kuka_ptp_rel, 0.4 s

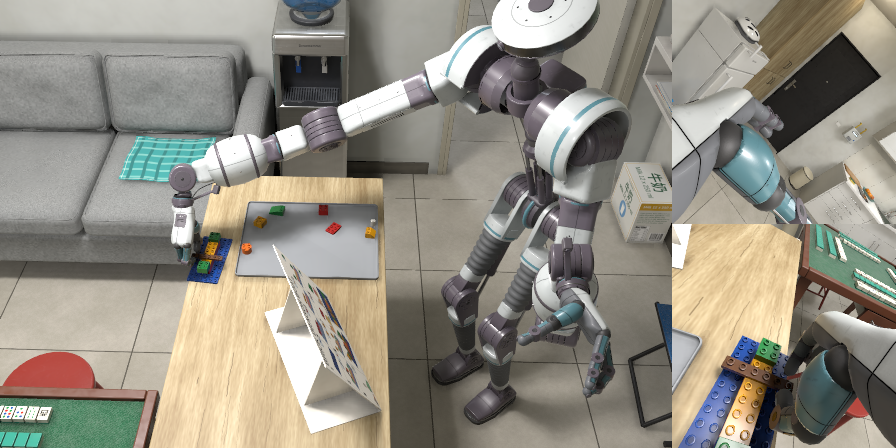R joints 74 29 -27 26 72 -70 -67, 869 -455 36, -11 2 -99, 70 72 -7, 11, tips 24 36 133, 26 80 136, 9 54 92. L joints 31 17 35 138 -11 -78 94, 542 621 524, 96 21 -16, 22 -98 0, 119, tips 21 14 152, 30 -130 154, 6 -130 154. Torso joints 519. Base. Camera 1315 1076 1616, -39 -62 -68, -85 53 0

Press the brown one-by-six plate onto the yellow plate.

R: PTP_REL {A1 -7.53, A2 4.37, A3 1.07, A4 16.82, A5 -2.32, A6 2.96, A7 16.85}
R: GRIP(1.3)
R: SET_thumb({thumb_x -0.1, thumb_y 5.9, thumb_z 0.0})
R: SET_index({index_x 0.5, index_y -7.7, index_z 0.2})
